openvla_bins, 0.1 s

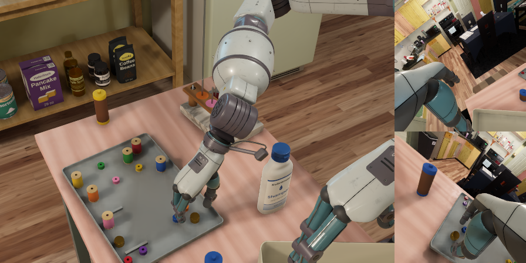R -6 185 1212, -4 72 69, -79 40 -46, 34, tips 21 20 153, 22 95 155, 8 54 93. L 194 141 670, -1 73 68, 88 -31 35, 119, tips 22 14 152, 30 -130 154, 6 -130 154. Base. Camera 1886, 2 -73 -68

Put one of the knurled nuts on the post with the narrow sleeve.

128 129 129 128 128 128 50 128 128 128 128 127 128 128 128 128 128 128 128 128 128 128 255 128 128 128 128 128 128 128 128 128 128 128 128
